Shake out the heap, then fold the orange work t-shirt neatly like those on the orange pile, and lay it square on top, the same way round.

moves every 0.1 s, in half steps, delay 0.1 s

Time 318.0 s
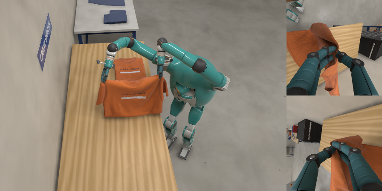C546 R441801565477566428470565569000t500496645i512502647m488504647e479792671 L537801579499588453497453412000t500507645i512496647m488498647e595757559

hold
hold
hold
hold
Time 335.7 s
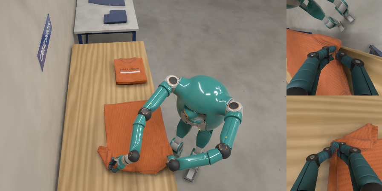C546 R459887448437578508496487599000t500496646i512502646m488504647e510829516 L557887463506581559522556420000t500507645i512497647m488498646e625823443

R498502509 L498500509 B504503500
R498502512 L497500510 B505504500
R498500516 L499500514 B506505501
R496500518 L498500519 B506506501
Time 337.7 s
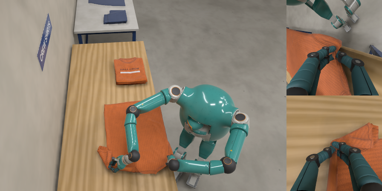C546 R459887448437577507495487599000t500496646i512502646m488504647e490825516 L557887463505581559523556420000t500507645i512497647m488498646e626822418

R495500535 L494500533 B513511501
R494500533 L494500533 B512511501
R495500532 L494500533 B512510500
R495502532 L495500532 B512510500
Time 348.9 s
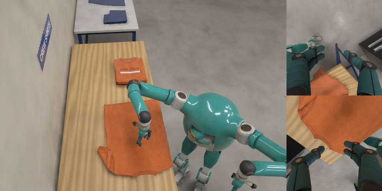C546 R509836471500600500557500582049t500466645i512533647m488533647e492788543 L629836393500600501443501418050t500534646i512467647m488467647e702793404

B473492438
B471491431
B469490426
B467490422
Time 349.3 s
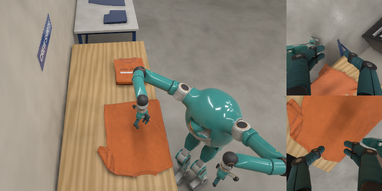C546 R506836504500600500571500570049t500466645i512533647m488533647e503788579 L610836406500600501429501430050t500534646i512467647m488467647e683793403

B466490421
R503498500 B466490420
B466490421
B467490423
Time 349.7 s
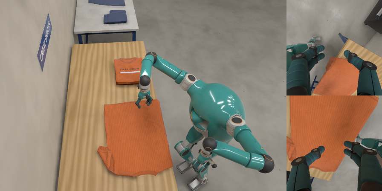C546 R511836548500600500586500551049t500466645i512533647m488533647e525788620 L589836428500600500414501449050t500534646i512467647m488467647e660793407

B469490427
B471491433
B474492439
B478493447
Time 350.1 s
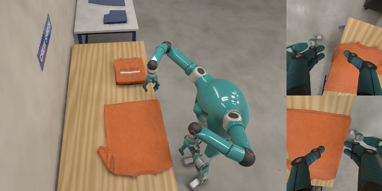C546 R527836589500600500596500529049t500466645i512533647m488533647e562788659 L574836454501600500404501471050t500534646i512467647m488467647e635793418

B482494456
B486495466
B490496476
B494498486
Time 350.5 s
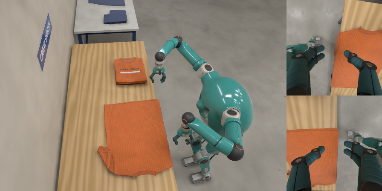C546 R538836607500600500598500518049t500466645i512533647m488533647e577788670 L569836468500600500402500482050t500534646i512467647m488467647e627793424

hold
hold
hold
hold
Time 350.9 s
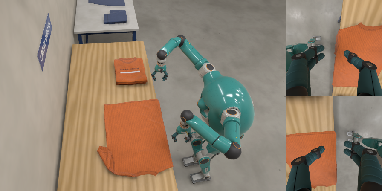C546 R540836610500600500599500516049t500466645i512533647m488533647e581788673 L568836470500600500401500484050t500534646i512467647m488467647e625793425

hold
hold
hold
R501514498500500503500 L510524490508494506500t500498500i500502500m500503500
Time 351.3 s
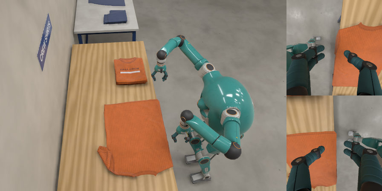C546 R540836611500600500599500516049t500466645i512533647m488533647e581788673 L568836470500600500401500484050t500534646i512467647m488467647e625793425

R503530500499500504500 L523548480517490511500t500496499i500503499m500503499
R504536498498500506500 L530558475520488513500t500498500i500502500m500502500
R504534498499500507500 L529556477520488513500t500499500
R503534500499500507500 L527558478518488512500
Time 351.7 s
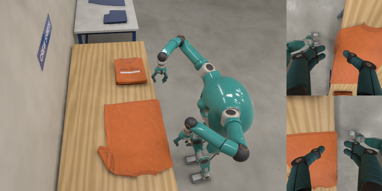C546 R541841610497600499599503516049t500466645i512533647m488533647e582789674 L572844467494599510403496478045t500531645i512469646m488469646e638794422

R502536501499500504500 L527558478518488512500
R503536500499500504500 L527558478520488513500
R503536500499500507500 L529558477520486513500
R504534498499500507500 L529558477520486513500
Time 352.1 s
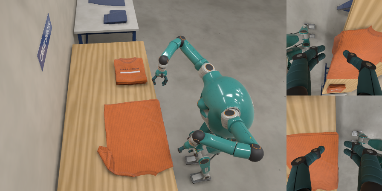C546 R541848610493600499599507515049t500466645i512533647m488533647e582792676 L577857463483596523406491468045t500532646i512469647m488469647e656792423

R502534497499500507500 L527558478520488513500e557496515
R501536498498500506500 L527558478518488512500
R501534498498500506500 L526556480518488512500
R503532500501500506500 L520556485521490512500
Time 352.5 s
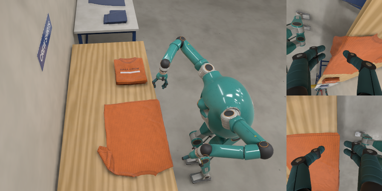C546 R542857610487599498598513515049t500466645i512533647m488533647e583794678 L584871458470589536411488456045t500532646i512469647m488469647e670791426

R503530500501500506500 L509556492521492512500
R503528500499500504500 L504556495521492512500
R502528501499500504500 L504556498523492510500
R504528501499500504500 L505556497523492510500
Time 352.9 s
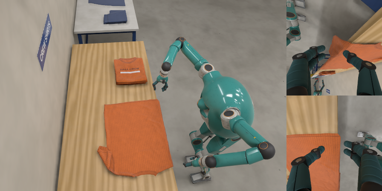C546 R542863610483599498597517515049t500466645i512533647m488533647e583796678 L585883456460579547415489448045t500532646i512469647m488469647e669794425

R504528501499500504500e502500501 L505556497523494510500
R503528500499500504500 L505556497523494510500
R504528498499500504500 L506556499521492509500
R503528500499500504500 L507554498521492509500
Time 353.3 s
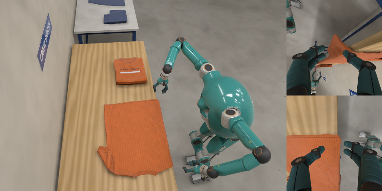C546 R543868610480598497597520515049t500466645i512533647m488533647e584796679 L586893456453568556419492442045t500532646i512469647m488469647e665799422

R503524500499500504500 L507550498518494509500
R503524500499500504500 L507550495518494509500
R503526500499500504500 L504554495520492511500
R503528500499500504500 L502556494521490512500e414558493
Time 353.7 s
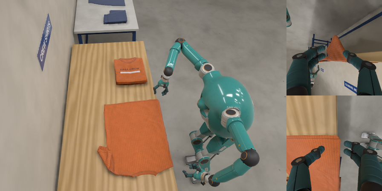C546 R543874609477597497596523515049t500466645i512533647m488533647e583798679 L588904455447556563422496438045t500532646i512469647m488469647e648802420

R503528500499500504500e497508500 L501556496521490512500e436576498
R503520500 L502542497517492508500
L501518498
L500502500
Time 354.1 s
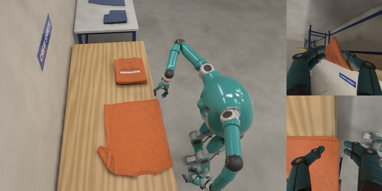C546 R544879609475597496596526515049t500466645i512533647m488533647e583800679 L588915454439542567427500432045t500532646i512469647m488469647e632816419

hold
hold
R500506500500500503500 L489506504502502501500
R500514500 L471516510503504502500e486528502
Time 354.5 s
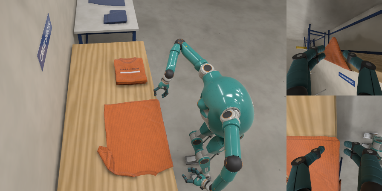C546 R544879609475597496596526515049t500466645i512533647m488533647e583800679 L588915454438542566427500432045t500532646i512469647m488469647e632816419

R500520500499498504500 L459524516505504504500e482536504
R500520500499498504500 L458526515505504504500e481540505
R500520500499500504500 L458524515505506504500e479540507
R501522498499500504500 L459526516505506504500e481540508
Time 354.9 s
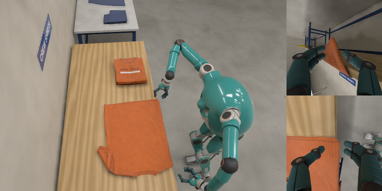C546 R544883609472596495595529515049t500466645i512533647m488533647e582801679 L580919457439538570425500434045t500532646i512469647m488469647e628823420

R500520500501500506500 L458526515505504504500e476538511
R500518500501500506500 L458524515505504504500e472540513
R500520500499500504500 L456524516503506505500
R500520500499500504500 L458524518503506505500
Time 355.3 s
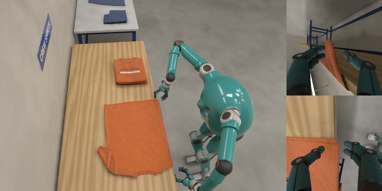C546 R544887609468595495594532515049t500466645i512533647m488533647e581804679 L571924461441534573422500437045t500532646i512469647m488469647e623832422

R500518500499500504500 L466518524
R500516500 L477508535
R500512500 L485502544500500500500
R499512502 L487500546
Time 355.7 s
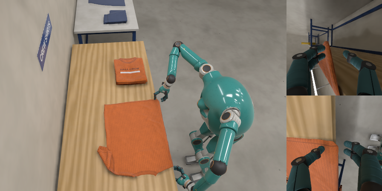C546 R544891609466594495593534515049t500466645i512533647m488533647e580806679 L564928467443531576420500440045t500532646i512469647m488469647e618838425

R499512502 L488500547
R500510500 L488500547e487500507
R500510500 L488500547e484502508
R500512500 L487500546
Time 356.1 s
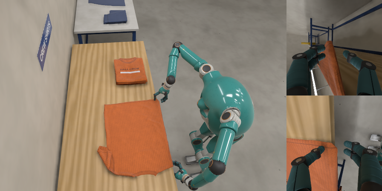C546 R544894609466594495593534515049t500466645i512533647m488533647e580807678 L562928477443531576420500440045t500532646i512469647m488469647e616838426

R500510500 L491500534
R500504500
L500500503
hold
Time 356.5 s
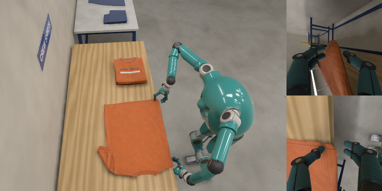C546 R544895609466594495593535515050t500466645i512533647m488533647e579808678 L560928484443531576420500440045t500532646i512469647m488469647e614839427

hold
L495502503
L489504507
Rt500500501 L484506510
L484506510
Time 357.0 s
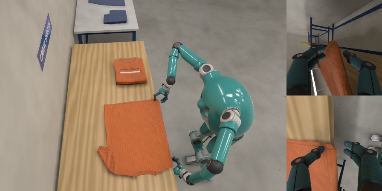C546 R544895609465594495593535515050t500466645i512533647m488533647e579808678 L559929485443531576420500440045t500532646i512469647m488469647e614839428

L488504508
hold
hold
hold
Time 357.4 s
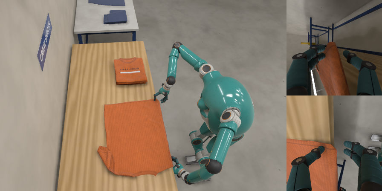C546 R544895609465594495592535515050t500466646i512533647m488533647e579808678 L557929486443531576420500440045t500532646i512469647m488469647e612841429

Rt500499500
Rt500502500i500498500m500497500 Lt500497500i500503500m500503500
Rt500505500i500495500m500495500 Lt500495500i500505500m500505500
R500502500m500495500 Lt500495500i500505500m500505500
Rt500505500i500495500m500495500 Lt500494500i500505500m500505500
Rt500500499i500495500m500495500 Lt500495500i500505500m500505500
Rt500499500i500495500m500495500 Lt500495500i500505500m500505500
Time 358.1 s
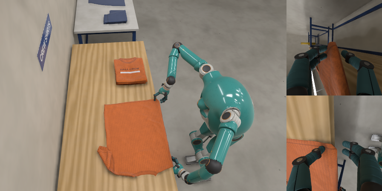C546 R543895609465594495592535515042t500468646i512527647m488527647e579808678 L557929486443531576420500440033t500525646i512475647m488475647e612841429

Ri500495500m500495500 Lt500495500i500505500m500505500
Ri500495500m500495500 Lt500495500i500505500m500505500
Ri500495500m500495500 Lt500495500i500505500m500505500
Ri500495500m500495500 Lt500495500i500505500m500505500
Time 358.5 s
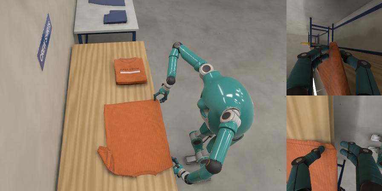C546 R544895609465594495593535515039t500466646i512522647m488522647e579808678 L557929486443531576420500440023t500520646i512480647m488480647e612841429

Ri500495500m500495500 Lt500495500i500505500m500505500
Ri500495500m500495500 Lt500495500i500505500m500505500
Ri500495500m500495500 Lt500495500i500505500m500505500
Ri500495500m500494500 Lt500495500i500505500m500506500
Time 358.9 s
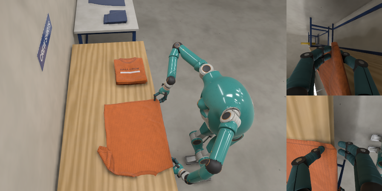C546 R544895609465594495593535515033t500466646i512517647m488516647e579808678 L557929486443531576420500440011t500514646i512485647m488486647e612841429

Ri500495500m500494500 Lt500495500i500506500m500506500
Ri500495500m500494500 Lt500495500i500506500m500506500
Ri500495500m500494500 Lt500495500i500506500m500506500
Ri500495500m500494500 Lt500495500i500506500m500506500
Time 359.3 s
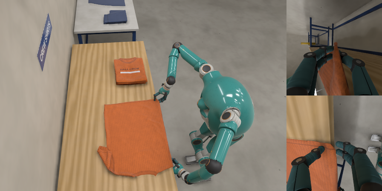C546 R544895609465594495593535515027t500466646i512511647m488510647e579808678 L557929486443531576420500440000t500508646i512492647m488492647e612841429

Ri500495500m500494500 Lt500494499i500507499m500507499
Ri500495500m500494500 Lt500494498i500505498m500506498
Ri500495500m500495499 Lt500482491i500514493m500515493
Ri500495500 Lt500472483i500522488m500523487
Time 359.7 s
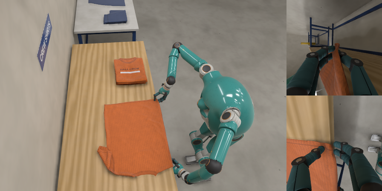C546 R544895609465594495593535515021t500466646i512506647m488504647e579808678 L557929486443531576420500440000t500508647i512494648m488493649e612841429

Rt500510498i500494497m500492496 Lt500468479i500525486m500527485
Rt500522494i500487492m500485492
Rt500532489i500481488m500478487
Rt500528489i500483489m500479487
